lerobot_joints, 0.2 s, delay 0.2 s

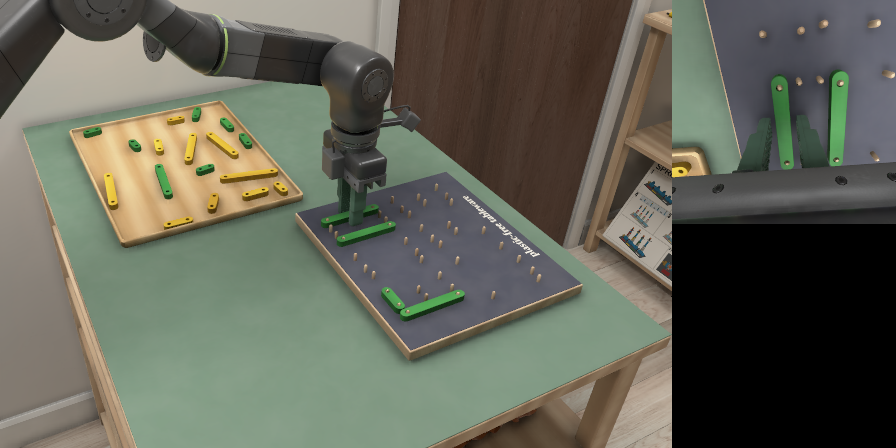R joints 29 66 43 0 71 10, 641 -394 34, 0 0 -100, -62 -78 0, 24. Torso joints 470. Base. Camera -186 -702 654, 75 30 -59, 39 -92 3
{"j1.pos": 28.8, "j2.pos": 66.0, "j3.pos": 42.7, "j4.pos": 0.0, "j5.pos": 71.4, "j6.pos": 9.6, "grip.pos": 22, "t1.pos": 470.2, "forward.pos": 0.0, "left.pos": 0.0, "turn_left.pos": 0.0}

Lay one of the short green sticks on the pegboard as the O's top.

{"j1.pos": 28.7, "j2.pos": 65.0, "j3.pos": 42.5, "j4.pos": 0.0, "j5.pos": 72.6, "j6.pos": 9.7, "grip.pos": 22, "t1.pos": 470.3, "forward.pos": 0.0, "left.pos": 0.0, "turn_left.pos": 0.0}
